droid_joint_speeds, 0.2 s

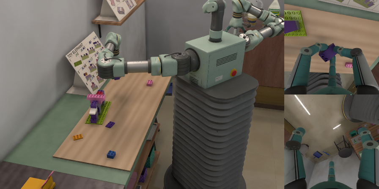R joints 121 90 -87 130 -133 154 91, 261 -429 239, 0 0 -100, 37 93 0, 142, tips 0 -82 147, 71 41 147, -71 41 147. L joints 89 65 -82 108 -128 116 -7, 461 366 132, 6 -1 -100, 98 -20 6, 23, tips 0 14 144, 20 -9 145, -21 -8 146. Torso joints 347. Base. Camera -1092 1177 1056, 72 -46 -52, -55 -83 -3

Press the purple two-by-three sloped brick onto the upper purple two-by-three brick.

[0.00, 0.00, 0.00, 0.00, 0.00, 0.00, 0.00, 0.00, 0.000, 0.000, 0.000, 0.000, 0.000, 0.000, 0.000, 0.000, 0.000, -0.03, 0.38, 0.15, 0.17, -0.12, 0.22, 1.02, 0.94, 0.000, 0.000, 0.000, 0.000, 0.000, 0.000, 0.000, 0.000, 0.000, 0.000, 0.000, 0.000, 0.00]
